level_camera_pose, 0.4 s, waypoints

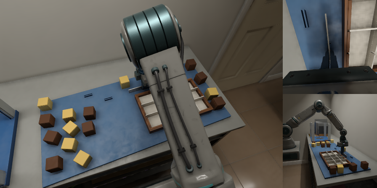R 21 661 511, 0 100 0, 35 0 -94, 2. Base. Camera 696, 1 82 57, 100 -1 0
R505665378500600500535500406002 B500500500

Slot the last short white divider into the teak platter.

R506653376500600500550500413000
